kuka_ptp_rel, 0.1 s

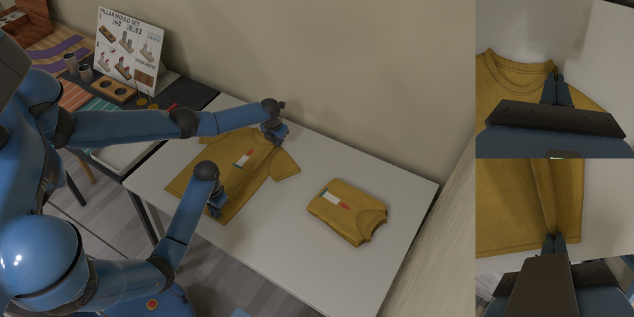R joints -44 22 88 0 -110 11, 429 122 15, 2 1 -100, 55 -84 0, 6. L joints 8 59 21 -7 -66 -153, 756 335 17, 22 14 -97, 54 -84 0, 6. Torso joints 617. Base. Camera 307 -615 1129, 19 63 -75, 93 -35 -6

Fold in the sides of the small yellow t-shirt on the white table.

R: GRIP(7.4)
L: PTP_REL {A1 0.00, A2 0.02, A3 -0.05, A4 0.00, A5 0.03, A6 0.00}
L: GRIP(0.0)
